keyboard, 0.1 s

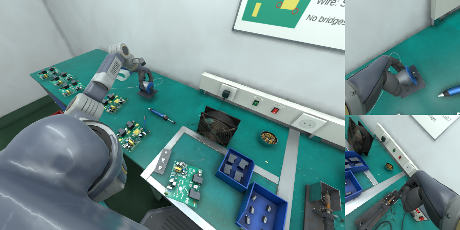R 471 375 50, 4 98 20, 17 -20 96, 0, tips 21 44 80, 17 46 124, 6 43 74, -10 40 66, -22 39 60. L -151 472 657, 6 98 -17, -53 -11 -84, 42, tips 14 -17 124, 23 -74 125, 5 -74 125, -10 -43 56, -22 -41 52. Base. Head 35 48. Camera 568, 0 75 67, 100 0 0

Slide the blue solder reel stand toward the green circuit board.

L> d9 r8 w1 x15
